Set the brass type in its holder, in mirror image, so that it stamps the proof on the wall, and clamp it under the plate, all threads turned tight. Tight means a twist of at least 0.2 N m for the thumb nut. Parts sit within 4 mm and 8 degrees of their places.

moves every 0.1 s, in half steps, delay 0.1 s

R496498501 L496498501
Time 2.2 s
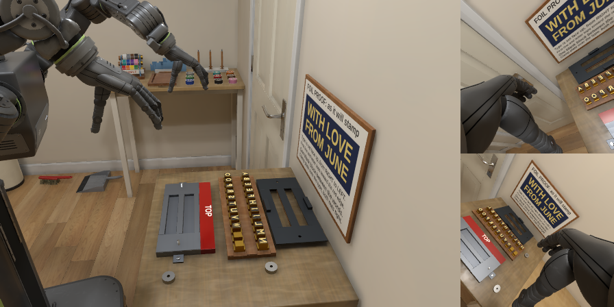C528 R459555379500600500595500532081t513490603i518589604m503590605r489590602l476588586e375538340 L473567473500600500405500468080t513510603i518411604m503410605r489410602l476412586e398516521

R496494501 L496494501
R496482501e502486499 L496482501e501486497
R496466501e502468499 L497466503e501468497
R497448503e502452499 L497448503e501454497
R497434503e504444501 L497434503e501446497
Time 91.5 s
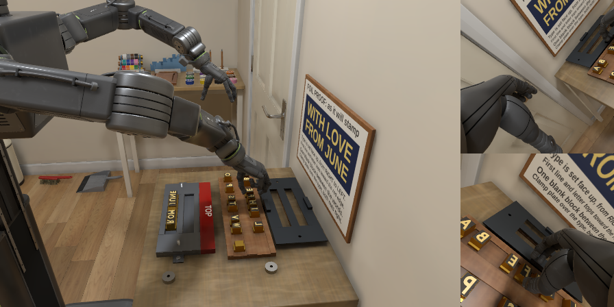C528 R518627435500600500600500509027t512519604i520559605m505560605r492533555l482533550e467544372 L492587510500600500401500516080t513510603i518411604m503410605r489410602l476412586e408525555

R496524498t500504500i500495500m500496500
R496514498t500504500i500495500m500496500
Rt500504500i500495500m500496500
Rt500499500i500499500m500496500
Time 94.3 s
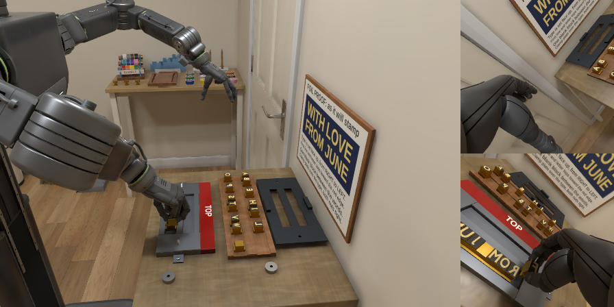C528 R468625404500600500600500510015t512526604i521552605m506554605r491535547l482535542e455543337 L492587509500600500401500516080t513510603i518411604m503410605r489410602l476412586e408525555

hold
hold
hold
R496510498500508498500
R496520500500516498500
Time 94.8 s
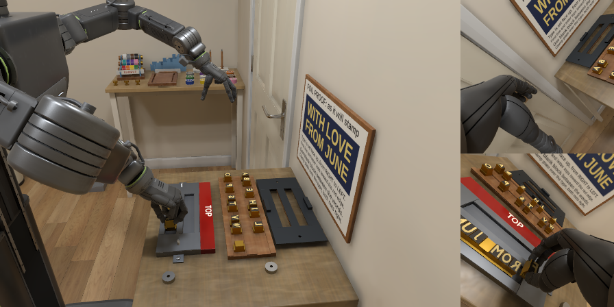C528 R467625404500600500600500510015t512526604i521552605m506554605r491535547l482535542e454544336 L492587509500600500401500516080t513510603i518411604m503410605r489410602l476412586e408525555

R496524502
R496520504
R496516504
R498516500t504520493m499491496r500501500
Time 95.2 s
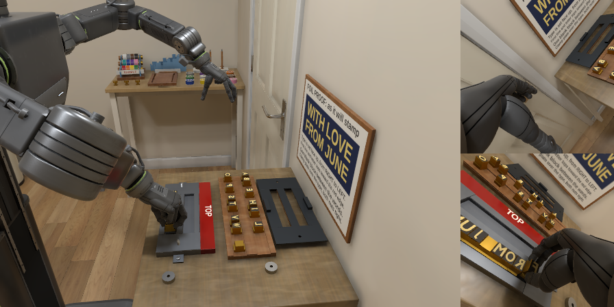C528 R467629404500600500600500503015t512526604i521552605m506554605r491535547l482535542e455547339 L492587509500600500401500516080t513510603i518411604m503410605r489410602l476412586e408525555

R498516498
R498516498
hold
R498506500
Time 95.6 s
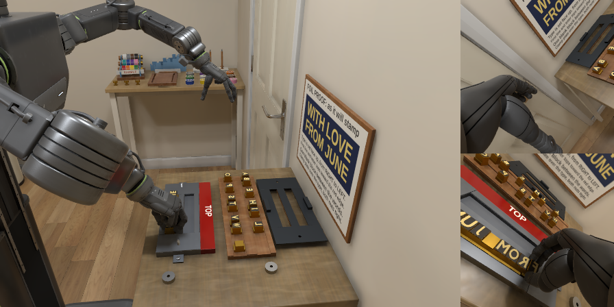C528 R467632404500600500600500503015t513526604i521552605m505553604r491536547l482535542e455549339 L492587509500600500401500516080t513510603i518411604m503410605r489410602l476412586e408525555

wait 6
R498500500
hold
hold
Rt501510497i499495498m500495498
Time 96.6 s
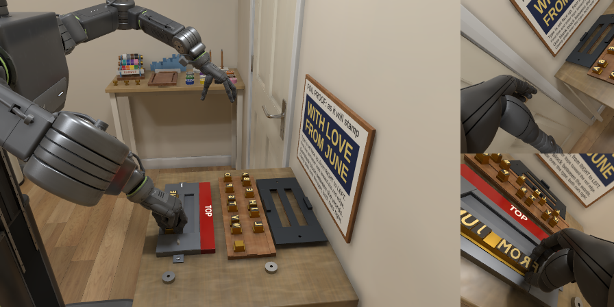C528 R467632404500600500600500503016t513525604i521553605m506554605r491536547l482535542e456550340 L492587509500600500401500516080t513510603i518411604m503410605r489410602l476412586e408525555

Rt501500500i500499500m500499500
Rt500499500i500501500m500501500
Rt500499500i500502500m500502500
Rt500498500i500502500m500502500
Rt500498500i500503500m500503500
Rt500494500i500506500m500506500r500500501l500499503
Rr500498505l500499502
Ri499504500r500499504l501498505
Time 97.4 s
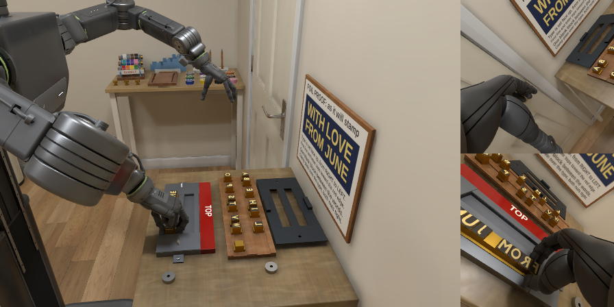C528 R467632404500600500600500503026t513520604i521558605m506559605r491536548l482535544e456550340 L492587509500600500401500516080t513510603i518411604m503410605r489410602l476412586e408525555

Ri499502500l500499502
R498496500r500498503
R498490500r500498503l501499502
R498480500r500499503e502486500
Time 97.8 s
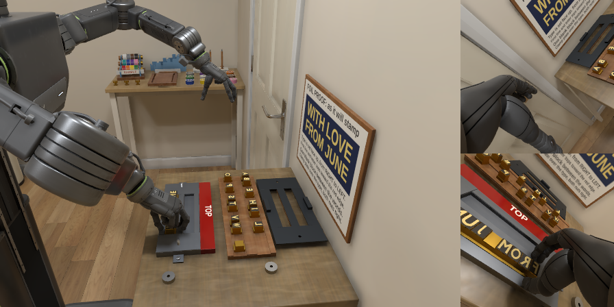C528 R467632405500600500600500503031t513517604i520561605m506561605r491534553l481533546e456550340 L492587509500600500401500516080t513510603i518411604m503410605r489410602l476412586e408525555

R498470498l501499502e500480496
R510466506l500500501e506472502
R530466522r500501501l500500501e514472516
R558474544e524478534
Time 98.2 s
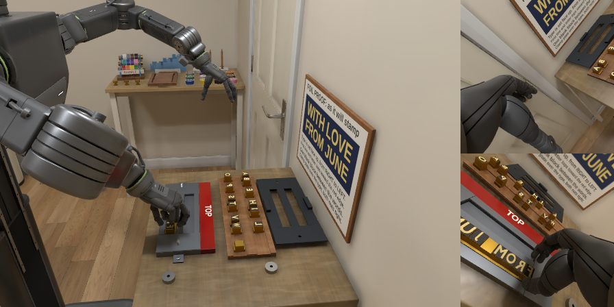C528 R467628405500600500600500503032t513517604i520561605m506561605r491533555l482532549e456547339 L492587509500600500401500516080t513510603i518411604m503410605r489410602l476412586e408525555

R586484564500498500500e534478556
R606490578500496500500l500501501e538482574
R616494586e538486584
R620496590500496500500
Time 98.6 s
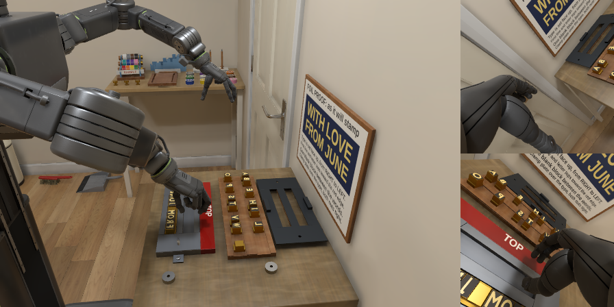C528 R481626415500600499600500504032t513517604i520561605m506561605r492534556l482533550e460544347 L492587509500600500401500516080t513510603i518411604m503410605r489410602l476412586e408525555

R622496590502496500500
R622496592502494498500e524504592
R622496590e520508600
R612498584502496498500e514512598
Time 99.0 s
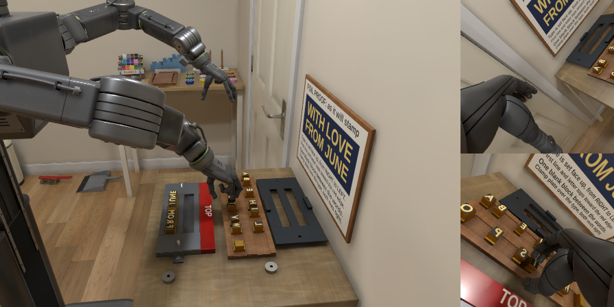C528 R498626428499600499600501506032t513517604i520561605m506561605r492534556l482533550e465543361 L492587509500600500401500516080t513510603i518411604m503410605r489410602l476412586e408525555

R596500572502496498500e508516588
R568500550
R538500528
hold
